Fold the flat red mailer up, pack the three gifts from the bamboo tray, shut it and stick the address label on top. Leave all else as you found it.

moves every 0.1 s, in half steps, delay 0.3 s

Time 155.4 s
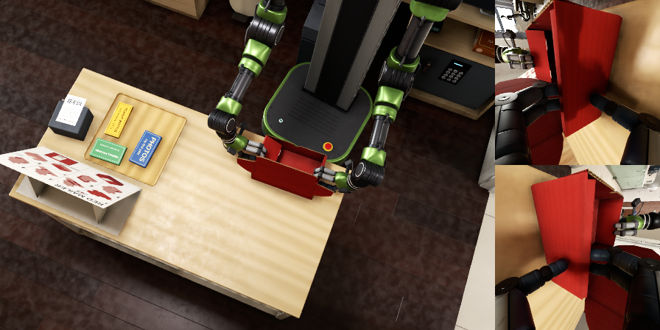C571 R514931403577554467554416489027t500479628i512523629m488523630e518861494 L565934384418553522548584475031t500525630i512477630m488476631e626869457

R516510508510508532500t500497502
R518512507516508541500t500497502
R516514505517508545500i500498501 Li500501499m500501499
R514514501518506548500 Lt500496499
R510516500518506548500t500499501
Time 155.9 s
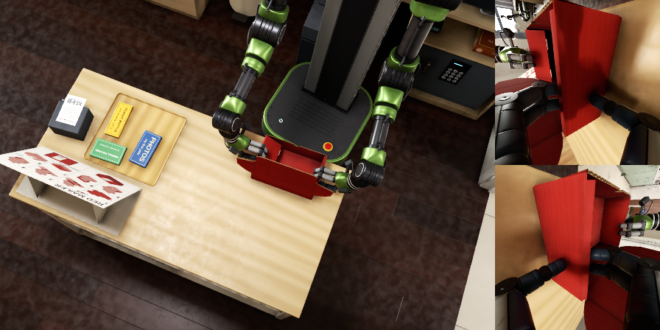C571 R515932403571562467561422486029t500477629i512523630m488523630e520862495 L565934384418553522548584475031t500524630i512476631m488476631e626869457

R508518499519506549500t500500501
R506516499516504544500 Lm500502499
R504512498510504532500i500499499
R503506500506502518500
Rt500501500
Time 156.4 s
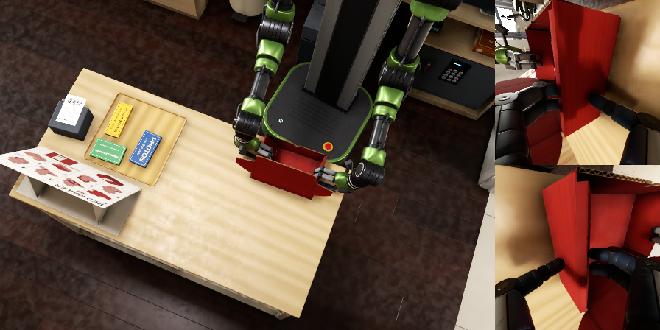C571 R516935404547584474581447475031t500475630i512523631m488523630e527864496 L565934384418553522548584475030t500524630i512477631m488476631e626869457

R502502501t500502500
Lt500497499
Rt500502499
Rm500498500
R500508500501500506500m500495500 Lm500503499
